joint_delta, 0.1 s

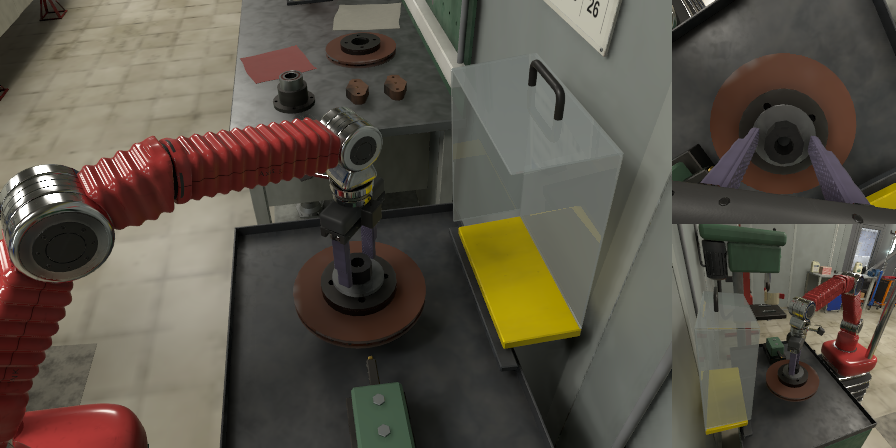R joints -27 33 70 0 77 66, 600 300 1008, 0 1 -100, 63 78 1, 70. Camera 547 -382 1724, 2 74 -67, 99 -9 -7

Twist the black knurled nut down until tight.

R501502508500491495500
